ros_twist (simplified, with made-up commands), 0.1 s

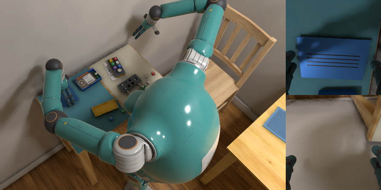R 418 -527 93, 35 -24 -91, 31 94 -13, 126, tips 0 -75 145, 12 74 146, -12 74 146. L 555 48 25, -2 -2 -100, 92 -38 -1, 126, tips 0 76 145, 12 -74 147, -12 -74 147. Base. Camera -101 486 1249, 22 -46 -86, -85 -52 7

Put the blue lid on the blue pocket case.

right_twist: {linear: {x: 0.000, y: 0.000, z: 0.000}, angular: {x: 0.00, y: 0.00, z: 0.00}}
right_gripper: {position: 0.126}
right_thumb: {thumb_x: 0.000, thumb_y: 0.000, thumb_z: 0.000}
right_index: {index_x: 0.000, index_y: 0.000, index_z: 0.000}
right_middle: {middle_x: 0.000, middle_y: 0.000, middle_z: 0.000}
left_twist: {linear: {x: 0.000, y: -0.003, z: -0.024}, angular: {x: -0.01, y: 0.01, z: 0.08}}
left_gripper: {position: 0.126}
left_thumb: {thumb_x: 0.000, thumb_y: 0.000, thumb_z: 0.000}
left_index: {index_x: 0.000, index_y: 0.000, index_z: 0.000}
left_middle: {middle_x: 0.000, middle_y: 0.000, middle_z: 0.000}
cmd_vel: {linear: {x: 0.000, y: 0.000}, angular: {z: 0.00}}
